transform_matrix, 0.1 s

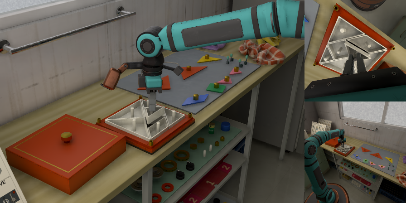R 635 152 891, 0 0 -100, -67 74 0, 11. Base. Camera -25 1103 1507, 51 -73 -46, -82 -57 1
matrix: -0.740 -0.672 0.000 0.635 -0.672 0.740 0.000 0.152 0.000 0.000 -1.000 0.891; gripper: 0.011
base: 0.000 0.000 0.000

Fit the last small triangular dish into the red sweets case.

matrix: -0.740 -0.672 0.000 0.635 -0.672 0.740 0.000 0.153 0.000 0.000 -1.000 0.888; gripper: 0.000
